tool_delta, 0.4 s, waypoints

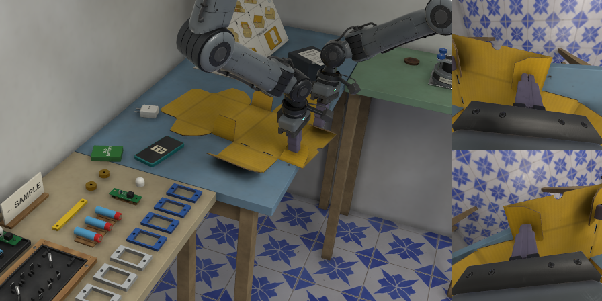R 309 874 1514, -10 98 -17, -53 -20 -82, 0. L 223 876 1380, 11 98 16, -53 19 -82, 0. Base. Camera 913, 2 54 84, 100 -4 0

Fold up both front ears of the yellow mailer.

R500506444522499500501 L500494441477499500505 B500500500
